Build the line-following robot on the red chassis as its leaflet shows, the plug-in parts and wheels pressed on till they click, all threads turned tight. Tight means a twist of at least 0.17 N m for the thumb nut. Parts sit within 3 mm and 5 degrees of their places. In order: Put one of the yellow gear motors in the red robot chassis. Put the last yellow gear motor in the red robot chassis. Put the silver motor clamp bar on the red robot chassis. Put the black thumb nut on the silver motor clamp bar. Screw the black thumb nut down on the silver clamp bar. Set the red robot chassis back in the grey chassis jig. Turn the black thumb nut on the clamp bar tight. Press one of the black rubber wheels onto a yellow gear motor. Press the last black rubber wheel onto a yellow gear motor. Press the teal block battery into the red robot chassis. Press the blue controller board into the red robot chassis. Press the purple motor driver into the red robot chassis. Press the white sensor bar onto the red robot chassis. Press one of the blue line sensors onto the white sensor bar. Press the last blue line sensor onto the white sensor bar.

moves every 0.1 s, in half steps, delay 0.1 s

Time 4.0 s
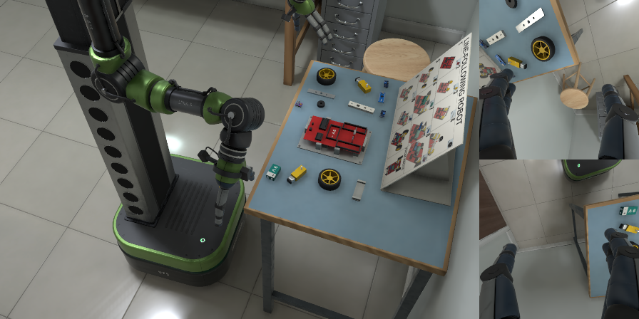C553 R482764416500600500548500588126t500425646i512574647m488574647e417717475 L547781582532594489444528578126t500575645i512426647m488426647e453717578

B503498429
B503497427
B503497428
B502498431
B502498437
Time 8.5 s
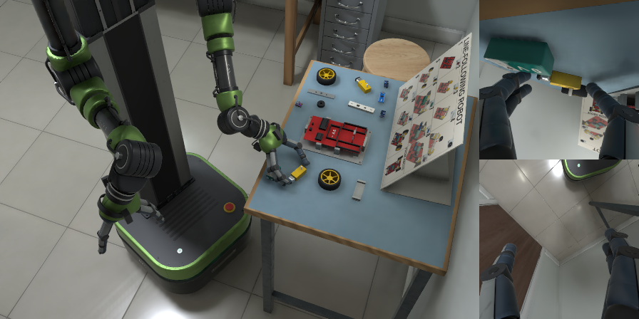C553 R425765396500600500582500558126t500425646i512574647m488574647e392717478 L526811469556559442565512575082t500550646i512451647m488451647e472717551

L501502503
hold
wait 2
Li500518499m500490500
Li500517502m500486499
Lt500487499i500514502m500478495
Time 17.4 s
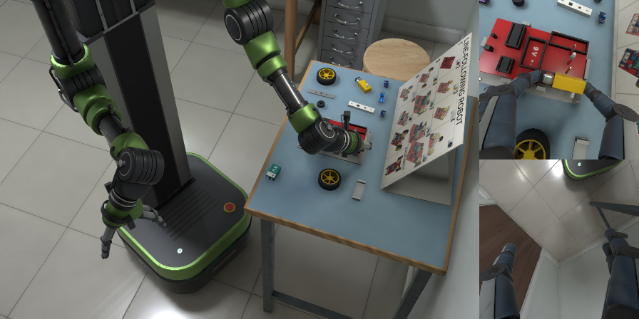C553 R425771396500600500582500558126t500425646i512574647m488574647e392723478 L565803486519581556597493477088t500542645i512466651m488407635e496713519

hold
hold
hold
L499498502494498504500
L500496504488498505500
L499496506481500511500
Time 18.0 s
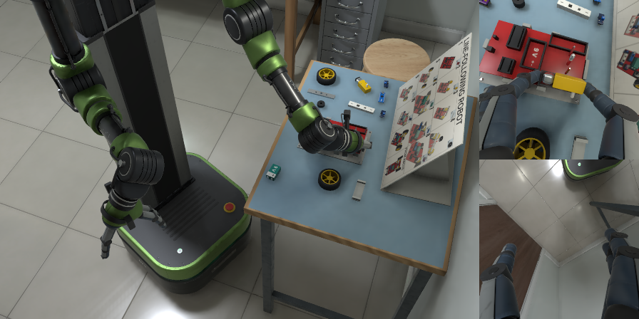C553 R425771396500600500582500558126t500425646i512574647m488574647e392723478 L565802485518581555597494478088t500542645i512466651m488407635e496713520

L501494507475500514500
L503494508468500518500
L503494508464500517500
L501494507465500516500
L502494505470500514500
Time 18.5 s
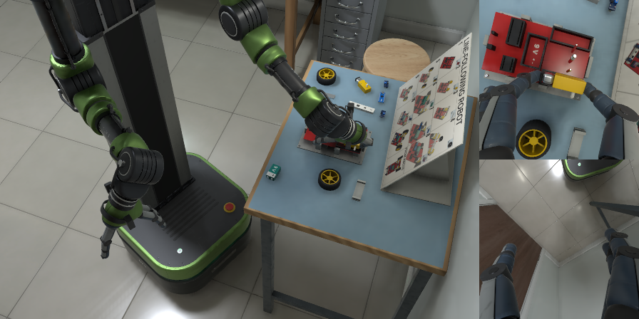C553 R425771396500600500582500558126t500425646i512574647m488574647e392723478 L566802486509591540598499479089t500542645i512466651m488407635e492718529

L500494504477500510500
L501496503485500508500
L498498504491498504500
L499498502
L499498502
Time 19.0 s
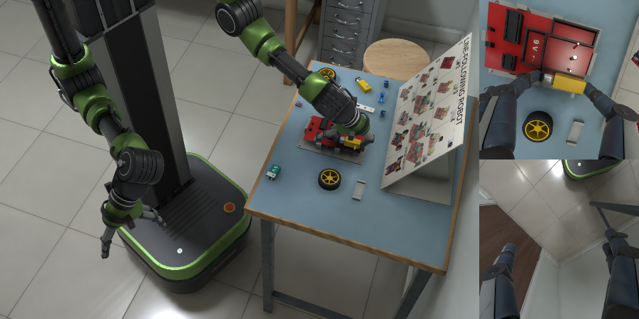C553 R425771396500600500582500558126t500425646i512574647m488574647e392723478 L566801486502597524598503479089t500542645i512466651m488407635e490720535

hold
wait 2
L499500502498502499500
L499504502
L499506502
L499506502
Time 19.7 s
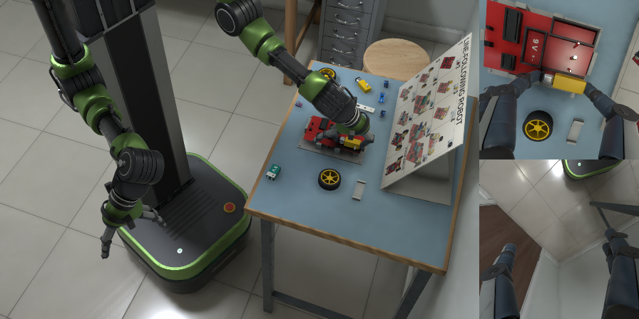C553 R425771396500600500582500558126t500425646i512574647m488574647e392723478 L566802486502597523598503478089t500542645i512466651m488407635e490720536

L499508502
L499510502
L499510502
L499510502
L499508502
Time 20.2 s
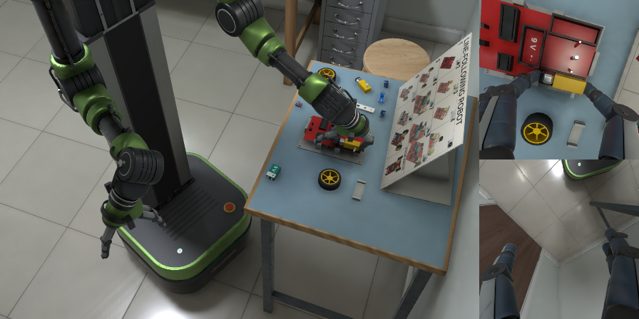C553 R425771396500600500582500558126t500425646i512574647m488574647e392723478 L566804486502597523598503478089t500542645i512466651m488407635e490720535

L497508501
hold
hold
L499498502
hold
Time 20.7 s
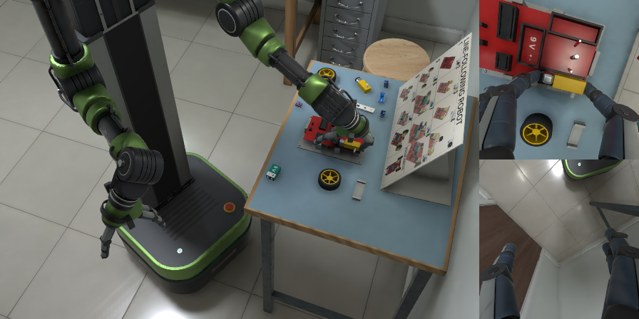C553 R425771396500600500582500558126t500425646i512574647m488574647e392723478 L566804486503597523598502478089t500542645i512466651m488407635e491719535

hold
hold
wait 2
L497498501
L499494502
L499490502
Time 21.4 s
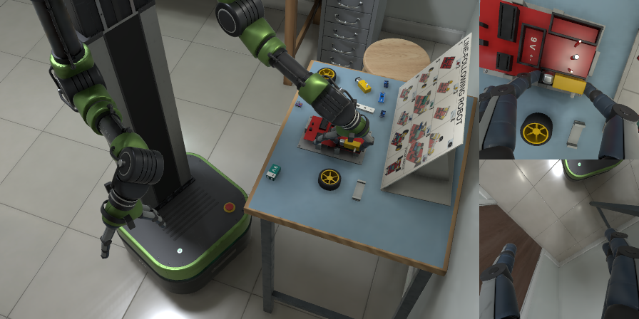C553 R425771396500600500582500558126t500425646i512574647m488574647e392723478 L566804486502597523598503478089t500542645i512466651m488407635e490720535

L499486502
L499486502
L500488500
hold
hold
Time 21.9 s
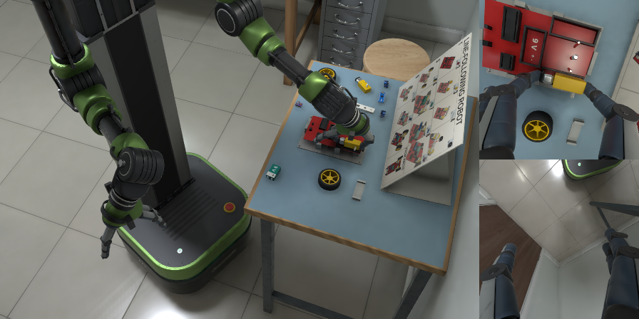C553 R425771396500600500582500558126t500425646i512574647m488574647e392723478 L566802486503597523598503478089t500542645i512466651m488407635e490720536

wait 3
L498498504
L498500504
L498502504
L499506502
L499508502
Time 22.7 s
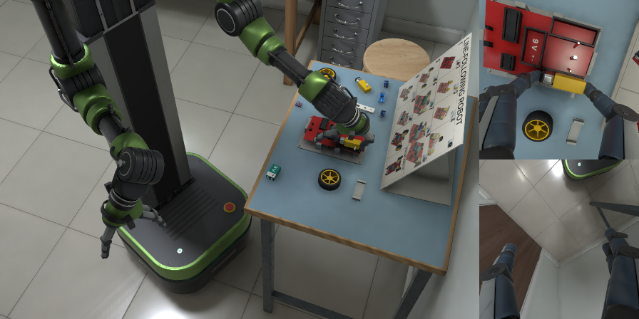C553 R425771396500600500582500558126t500425646i512574647m488574647e392723478 L566802486502597523598503478089t500542645i512466651m488407635e490720536

L499510502
L499510502
L499510502
L499508502
L497506501
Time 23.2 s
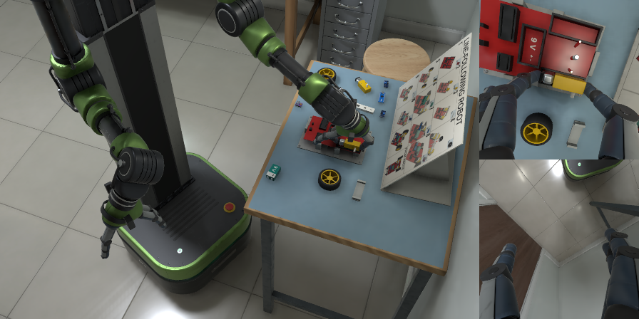C553 R425771396500600500582500558126t500425646i512574647m488574647e392723478 L566804486503597523598503478089t500542645i512466651m488407635e490720535

L497506501
L497506501499500502500
hold
L499500502500500500500
hold
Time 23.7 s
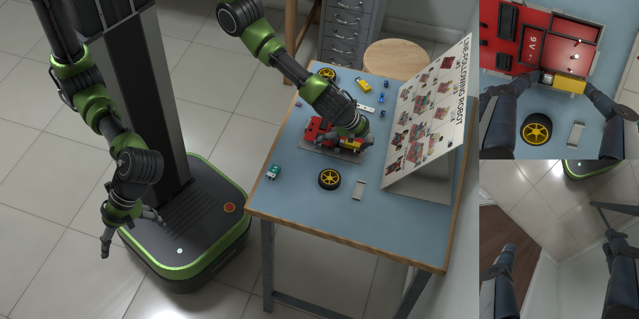C553 R425771396500600500582500558126t500425646i512574647m488574647e392723478 L566804486502597523598503478089t500542645i512466651m488407635e491719535

hold
hold
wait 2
L496500503497500501500t500509500i500491500m500494497
Lt500516499i500483499
Lt500522498i500478499m500494497
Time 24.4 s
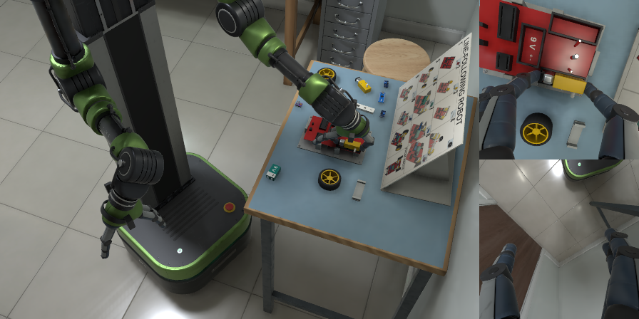C553 R425771396500600500582500558126t500425646i512574647m488574647e392723478 L566804486502597523598503478095t500546646i512464651m488404633e490719535

L499500502t500509499i500487498m500494495
Lt500497500i500501497
Lt500491501i500505498
Lt500492501i500506498
Li500504499m500499500
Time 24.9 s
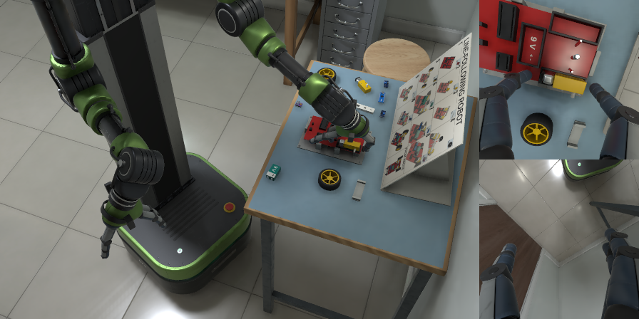C553 R425771396500600500582500558126t500425646i512574647m488574647e392723478 L566804486502597523598503478112t500554645i512453648m488397628e490720535

hold
hold
hold
L498478499i500495499m500539519
L500458500497498501500m500542519
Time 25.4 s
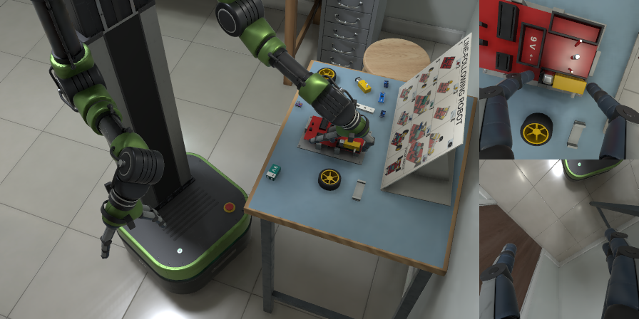C553 R425771396500600500582500558126t500425646i512574647m488574647e392723478 L566804486502597523598503478108t500551645i512456647m488397629e490720535

L508442515487486503500
L517440533474472507500i500498500m500518503
L523446552461458509500m500513500
L525452560454450510500m500512500
L523458564451444513500t500497500i500502500m500499500
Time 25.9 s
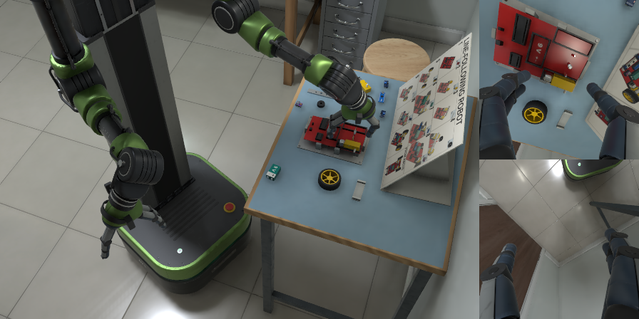C553 R425771396500600500582500558126t500425646i512574647m488574647e392723478 L568793491496600507600504494087t500551645i512451646m488444647e487721541

L522464563449442512500t500491500i500506500m500502501
L521470560449442512500t500499500i500501500m500502500
L517474558451442513500t500503500i500498500m500507500
L516478556451440513500
L515480555451440513500
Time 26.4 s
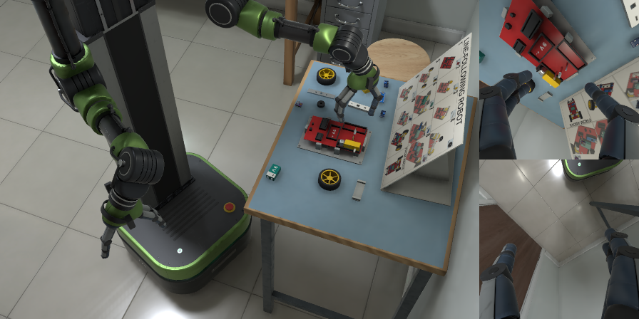C553 R425771396500600500582500558126t500425646i512574647m488574647e392723478 L573787503493594468593518532082t500549646i512452647m488449647e482723549

L515482555452438514500m500501500
L513484554452438514500
L511486553452438514500
L509490552455438513500
L510490550455438513500
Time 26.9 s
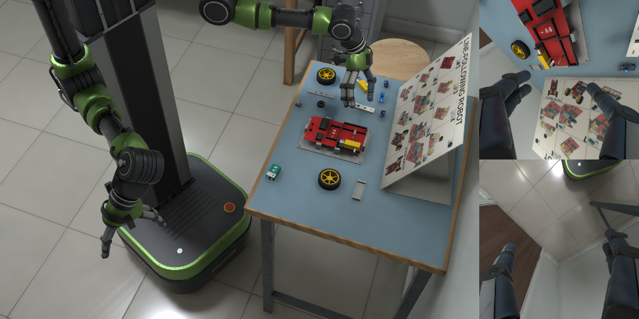C553 R425771396500600500582500558126t500425646i512574647m488574647e392723478 L576783513507577436569542558083t500550645i512451646m488450647e476723553

L508492549454438515500
L509492548454438515500
L508494547454438515500
L507494544454438515500
L506496546453438516500
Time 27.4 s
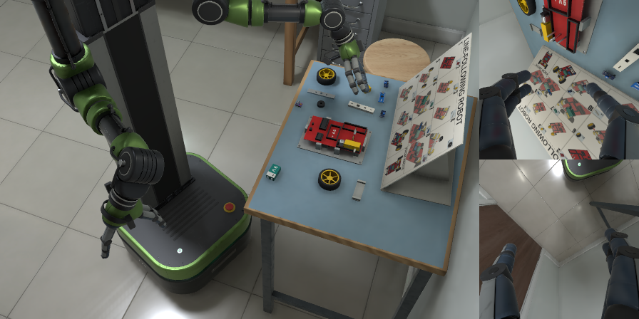C553 R425771396500600500582500558126t500425646i512574647m488574647e392723478 L579781522533555423535568564083t500550645i512451646m488450647e470723554

L505496543455438517500
L506498541458442517500
L503498529469458511500
L501498516
hold
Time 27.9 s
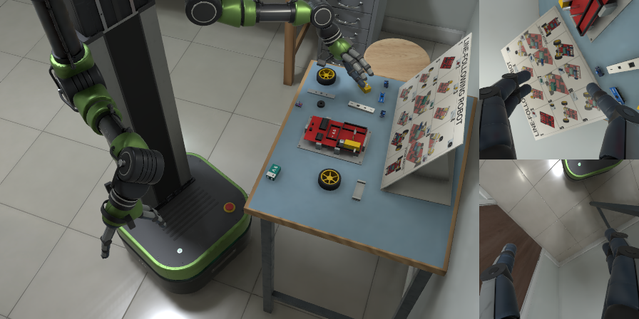C553 R425771396500600500582500558126t500425646i512574647m488574647e392723478 L580780530558538427504587549083t500550645i512451646m488450647e464723553

hold
hold
L500500513486480506500
L502500526471460512500
L503500538460444516500
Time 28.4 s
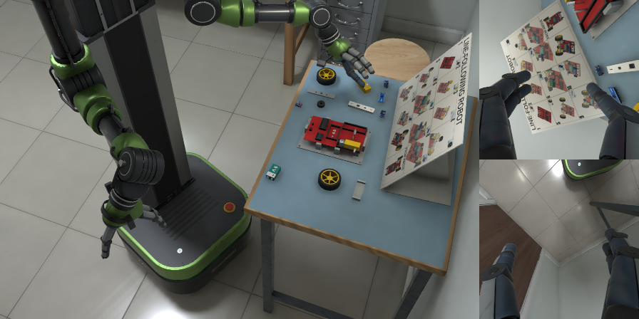C553 R425771396500600500582500558126t500425646i512574647m488574647e392723478 L581780532562535430499590544083t500550645i512451646m488450647e464723553

L504498540455438517500
L507500539455438517500
L505502539454438519500
L505502539454438519500
L505502539454438519500
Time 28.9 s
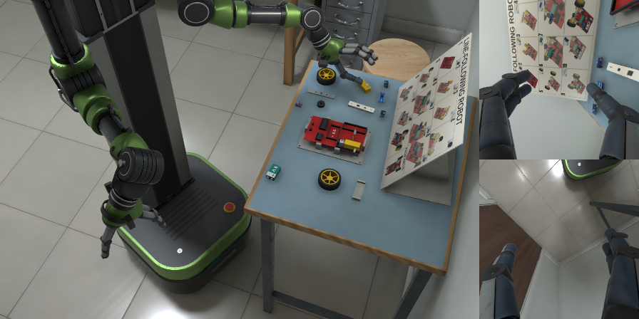C553 R425771396500600500582500558126t500425646i512574647m488574647e392723478 L583780540585525453475597508083t500550645i512451646m488450647e459723552

L506504537454440519500
L506504537452440518500
L506506537452440518500
L506506537452440518500
L505508534451440520500
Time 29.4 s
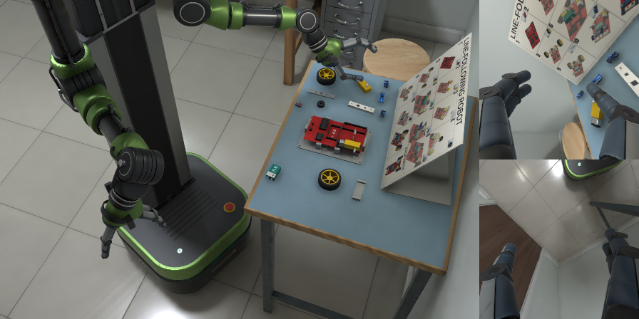C553 R425771396500600500582500558126t500425646i512574647m488574647e392723478 L584781548595527485469588463083t500550645i512451646m488450647e456722552

L505510534451440520500
L504512531451442520500
L504516531451442520500
L503518529450442519500
L502522523450442519500
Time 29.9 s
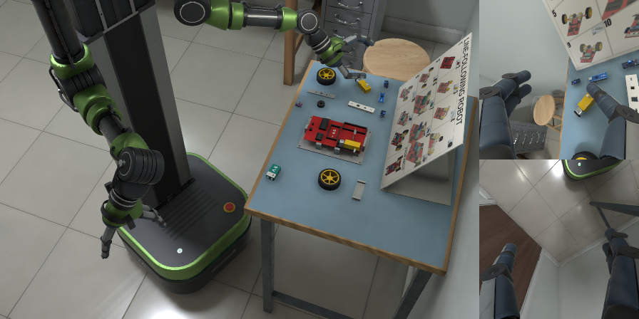C553 R425771396500600500582500558126t500425646i512574647m488574647e392723478 L585784556591540513483564425083t500550645i512451646m488450647e457722552

L500528518450442519500
L496532512448444518500
L494538504448444518500
L492540494448446518500
L489542483453452516500
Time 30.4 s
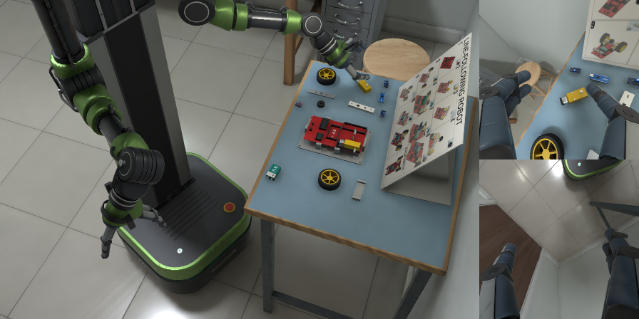C553 R425771396500600500582500558126t500425646i512574647m488574647e392723478 L585791559575560530513531406083t500550645i512451646m488450647e460723553

L489540478460460513500
L493540483473472509500
L499536493484484505500
L501524498
hold
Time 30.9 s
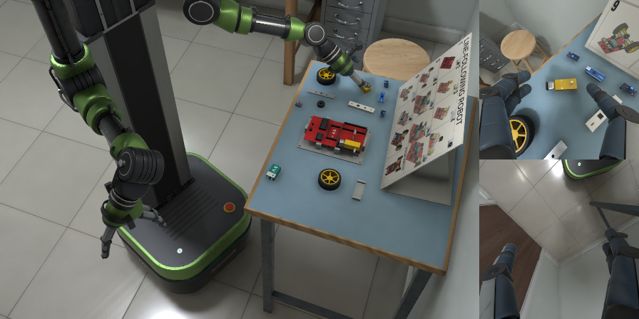C553 R425771396500600500582500558126t500425646i512574647m488574647e392723478 L584800555563572531533511406083t500550645i512451646m488450647e464723554

hold
L499500502
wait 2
L502506501
L503516499
L507528499
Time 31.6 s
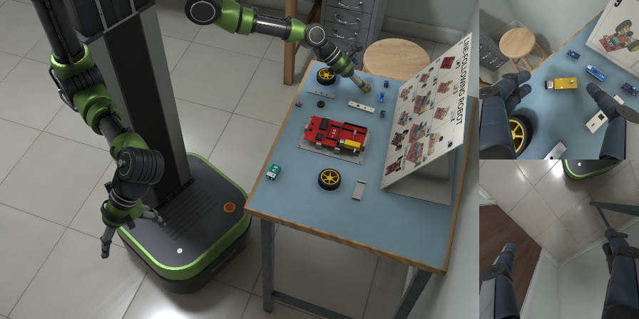C553 R425771396500600500582500558126t500425646i512574647m488574647e392723478 L584801555562572530534510406083t500550645i512451646m488450647e465723554

L509536500
L510540503
L509538505
L509530505
L504522505
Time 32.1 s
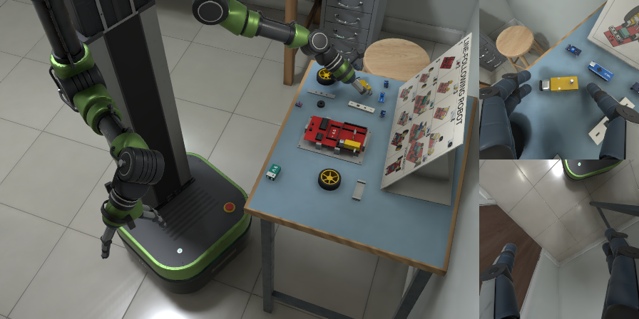C553 R425771396500600500582500558126t500425646i512574647m488574647e392723478 L586808556562572530533511406083t500550645i512451646m488450647e470723554

hold
hold
hold
hold
Li500490501m500518500
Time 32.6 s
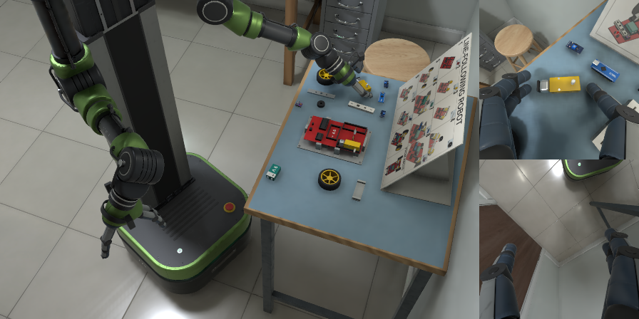C553 R425771396500600500582500558126t500425646i512574647m488574647e392723478 L587811556562572530534510406083t500551645i512451646m488450647e473723554

Li500488500m500517502
Lt500485500i500480496m500514502
Lt500482499i500478493m500513501
Li500478492m500514500
Lt500490499i500484494m500515500
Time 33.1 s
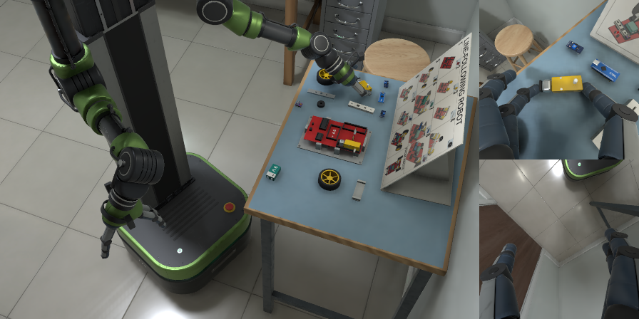C553 R425771396500600500582500558126t500425646i512574647m488574647e392723478 L587811556562572530534511406078t500541645i512428643m488465649e473723554

Li500489496m500516500
L501502503i500492497
Li500493497
Li500493497
L501504503498500499500i500494497m500516498
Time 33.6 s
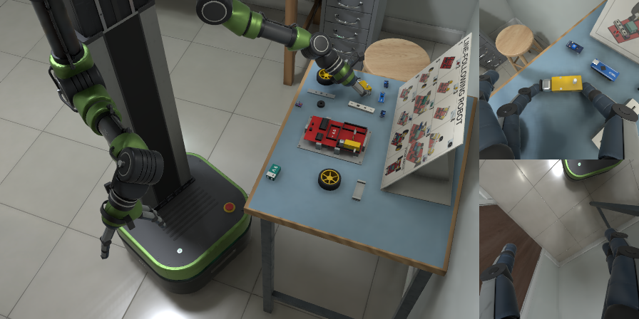C553 R425771396500600500582500558126t500425646i512574647m488574647e392723478 L587811556562572531534511407086t500541645i512411637m488465651e473723554

Li500494497
hold
hold
L501488503497500501500
L502474501495498502500
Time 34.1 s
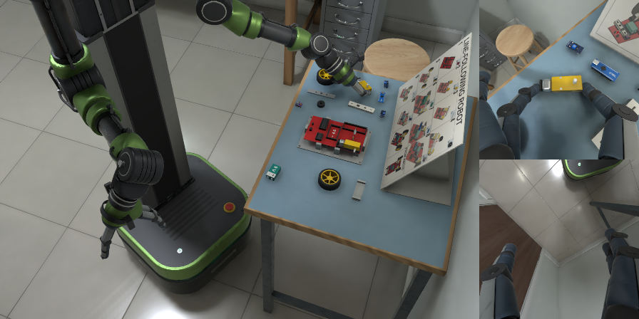C553 R425771396500600500582500558126t500425646i512574647m488574647e392723478 L586811556562572531534511407090t500541645i512404633m488465651e473723554

L501458494489496508500i500495496
L498452483481492515500
L493448470474486525500i500495497m500516499
L489448456465482534500i500497498
L487452446459478540500i500498499
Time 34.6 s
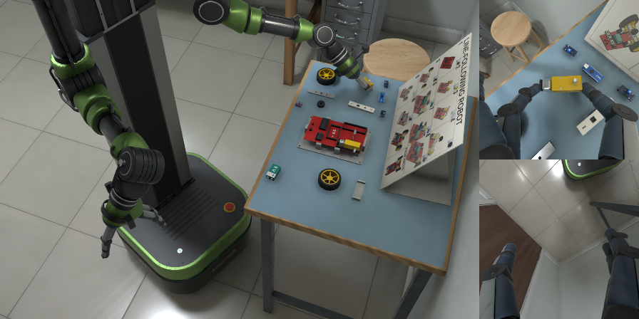C553 R425771396500600500582500558126t500425646i512574647m488574647e392723478 L586803552553581525538503408093t500541645i512398629m488465652e470723554

L485456438455478544500m500516499
L485462434451476547500
L484466431448476548500
L484472431448474549500
L484476431448474549500
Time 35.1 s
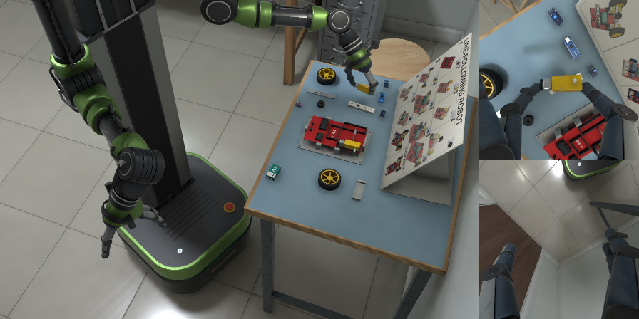C553 R425771396500600500582500558126t500425646i512574647m488574647e392723478 L583795538522598500555488417093t500541645i512396628m488465653e476723554

L482482430449476550500
L483484428450476549500
L483490428448476548500
L483494428448474548500
L481504427448474548500
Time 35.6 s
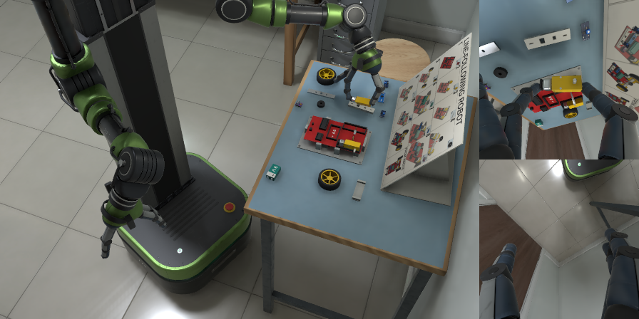C553 R425771396500600500582500558126t500425646i512574647m488574647e392723478 L579792522491593465574483435093t500541645i512396628m488465653e486722554

L480514429451476547500
L485528443457480541500
L488538458466484532500
L491542478478488520500
L496538491
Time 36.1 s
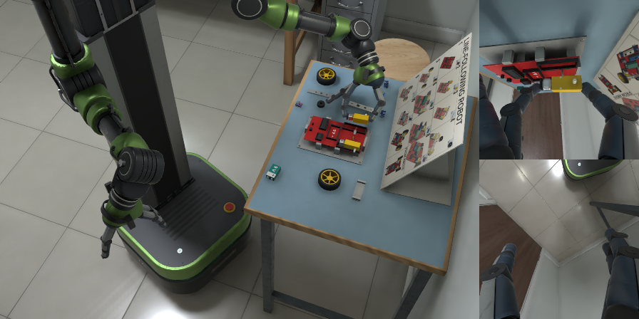C553 R425771396500600500582500558126t500425646i512574647m488574647e392723478 L576797509474572436587489452093t500541645i512396628m488465653e497720554

L498524499
hold
L497502501
hold
hold
hold
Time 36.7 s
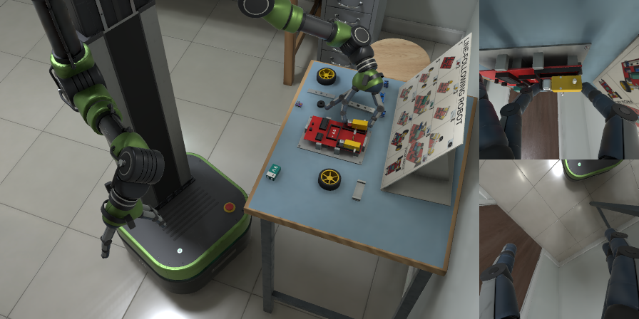C553 R425771396500600500582500558126t500425646i512574647m488574647e392723478 L576801508473570433588490454093t500541645i512396628m488465653e501719554

L497500501499506502500
L497500501500510504500
L497500501502510505500
L497500501502510505500
hold
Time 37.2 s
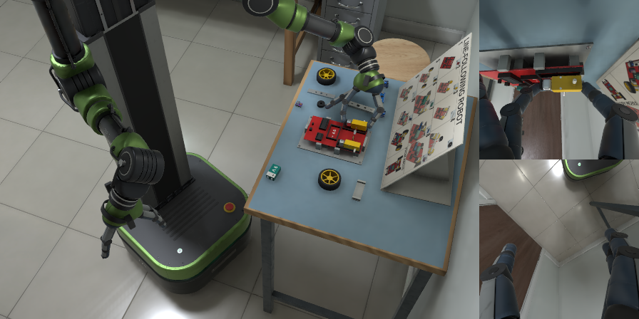C553 R425771396500600500582500558126t500425646i512574647m488574647e392723478 L575801508469569435586492450093t500541645i512396628m488465653e504718554

hold
hold
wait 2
L497500501
L497500501499502502500
L497502501
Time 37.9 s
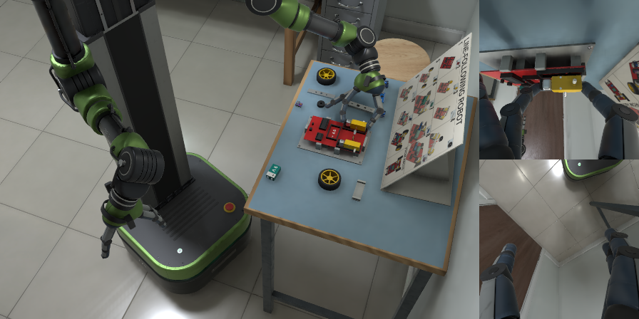C553 R425771396500600500582500558126t500425646i512574647m488574647e392723478 L575801508466569436585493448093t500541645i512396628m488465653e506717554

L499504502
L497508501500500500500
L499508502
L497508501
L497508501
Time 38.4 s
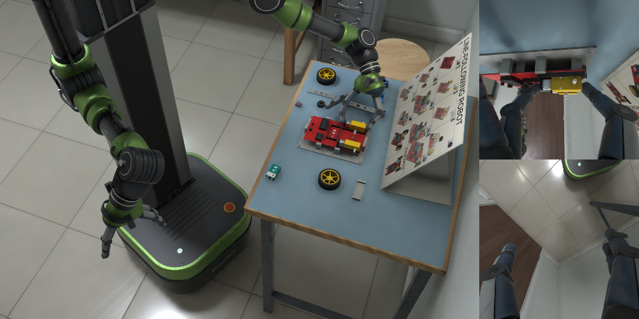C553 R425771396500600500582500558126t500425646i512574647m488574647e392723478 L575803508466568436585493447093t500541645i512396628m488465653e509716554

L497508501
hold
hold
hold
hold
Lt500513500m500485498
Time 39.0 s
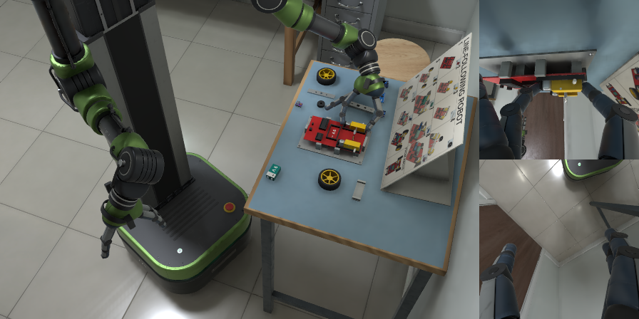C553 R425771396500600500582500558126t500425646i512574647m488574647e392723478 L575804508466568436585493447093t500541645i512396628m488465653e510715554

Lt500520499m500484498
Lt500526497m500484498
Lt500506499m500493497
Lt500493501m500499498
Lt500487502m500501498
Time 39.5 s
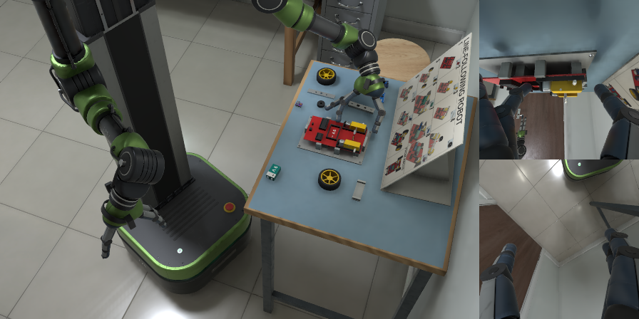C553 R425771396500600500582500558126t500425646i512574647m488574647e392723478 L575804508466568436585493447120t500561644i512396628m488450650e510715554

Lt500491501m500503498
Lm500503498
hold
Lm500501499
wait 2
L500484504
L502470510501502498500
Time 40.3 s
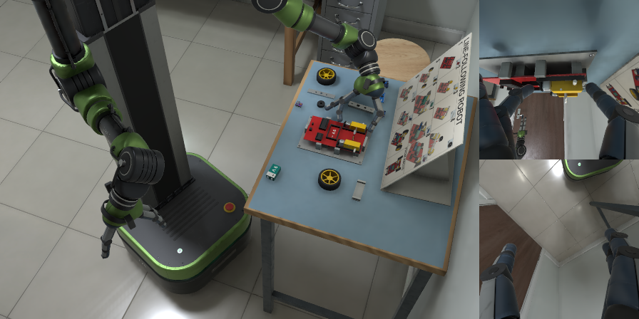C553 R425771396500600500582500558126t500425646i512574647m488574647e392723478 L575804508466568436585493447107t500549646i512396628m488454647e510715554

L504456513510510489500
L505452516518520478500
L501456516527534465500
L498464517530540459500
L496476512523532469500
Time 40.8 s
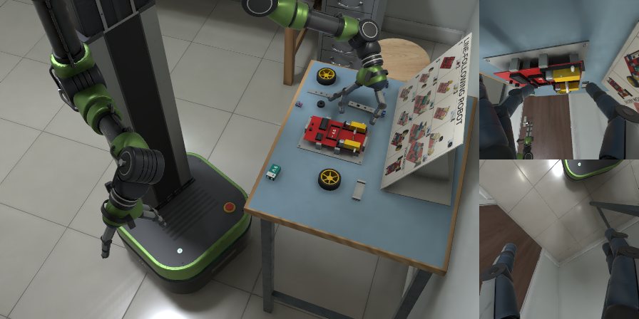C553 R425771396500600500582500558126t500425646i512574647m488574647e392723478 L576797511467577445578490439107t500549646i512396628m488454647e502718554

L496488507514518482500
hold
hold
hold
hold
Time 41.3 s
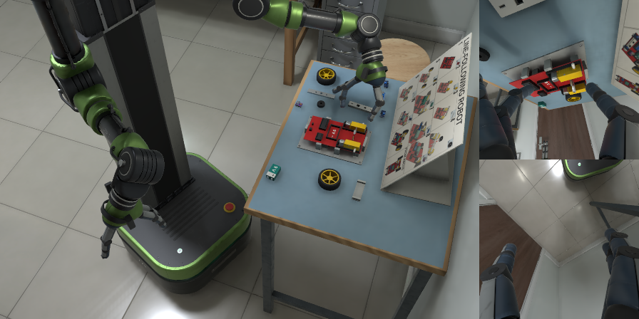C553 R425771396500600500582500558126t500425646i512574647m488574647e392723478 L576795513472587459567487427107t500549646i512396628m488454647e498720553

Lt500501500i500501501m500498500
Lt500507501i500508506m500492501
Lt500515502i500519513m500482501
Lt500521500i500525515m500477500
Lt500519499i500521512m500483499
Li500513507m500488498
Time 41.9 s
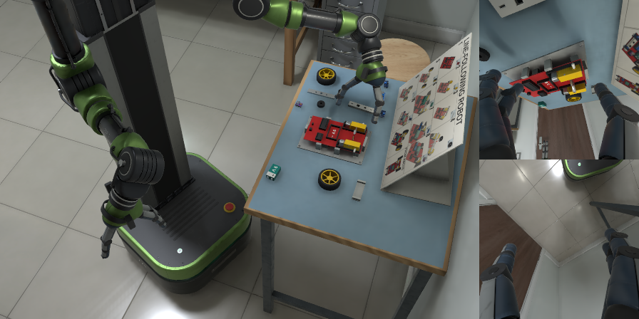C553 R425771396500600500582500558126t500425646i512574647m488574647e392723478 L576795513472587459567487427125t500567647i512417642m488434648e498720553

hold
hold
Lm500499500
L496496503506510492500t500491500i500509500m500509500
L493490510518526478500t500488500i500512500m500512500
L490486515528542463500i500511499m500511499
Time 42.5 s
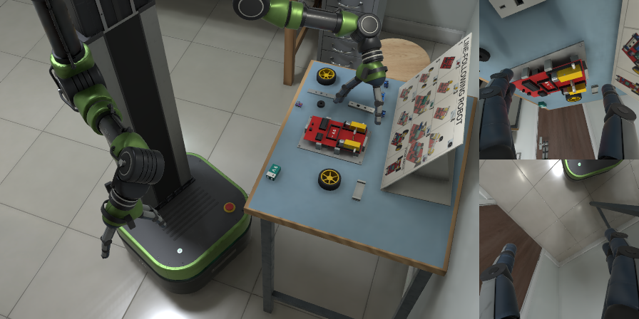C553 R425771396500600500582500558126t500425646i512574647m488574647e392723478 L576795513472587460566487426126t500573646i512428647m488428647e498720553

L488484519532552456500t500490499i500510499m500511499
L487486520535556455500t500490500i500511500m500512500
L488488519535560455500t500489499i500512500m500513500
L487490520535560455500t500489500i500512500m500513499
L485492520534562457500t500489498i500512496m500512494
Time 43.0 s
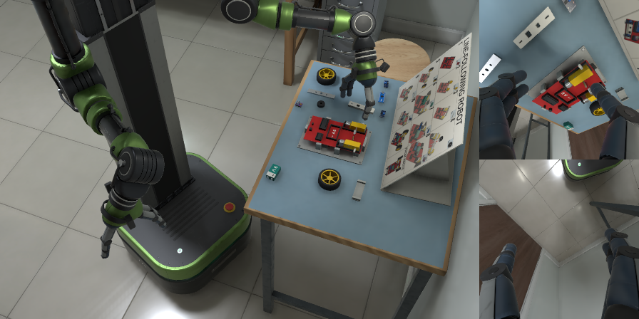C553 R425771396500600500582500558126t500425646i512574647m488574647e392723478 L574793517491599488533491406091t500555646i512447647m488448646e490722552

L485492520533562458500t500488493i500512491m500513488
L485494521531564462500t500487488i500514485m500513486
L485496521530566464500t500487486i500512488m500511490
L486498522530568464500t500488490i500511493m500510495
L486498522530568464500t500489495i500510498m500509499
